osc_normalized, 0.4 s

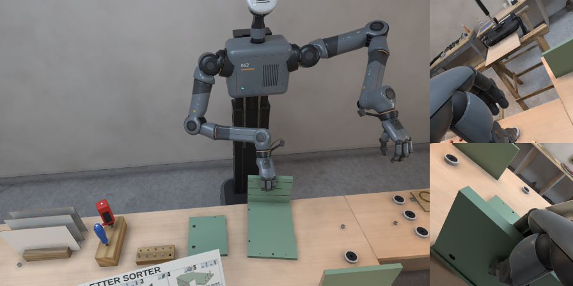R 461 -5 121, 0 2 -100, 100 -1 0, 9, tips 20 35 123, 25 62 125, 6 60 124, -14 58 120. L 550 419 330, 14 2 -99, -95 -26 -15, 30, tips 17 -23 124, 26 -70 125, 6 -70 125, -15 -71 121. Base. Camera 1324 -240 1084, -78 1 -63, 6 100 -6

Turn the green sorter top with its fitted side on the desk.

[-0.001, -0.003, -0.001, 0.000, -0.008, 0.075, 1.00, 0.000, 0.000, 0.000, 0.000, 0.000, 0.000, 0.000, 0.000, 0.000, 0.000, 0.000, 0.000, 0.000, 0.000, 0.000, 0.000, 0.000, 0.000, 0.37, 0.000, 0.000, 0.000, 0.000, 0.000, 0.000, 0.000, 0.000, 0.000, 0.000, 0.000, 0.000, 0.000, 0.000, 0.000]
